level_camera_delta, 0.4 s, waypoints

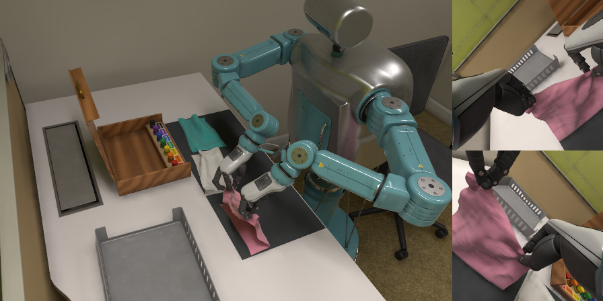R 54 849 820, -4 100 -6, -86 -7 -50, 6, tips 15 32 124, 18 46 124, 4 62 124. L 111 796 685, -2 100 3, 93 0 36, 0, tips 12 -46 121, 21 -48 124, 4 -54 124. Base. Camera 955, 3 65 76, 100 -5 0

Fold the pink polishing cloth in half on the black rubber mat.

R488506494498500503494t501513496i502491496m500501500 L482510492500500501500t507480490i498514492m500508496 B500499500
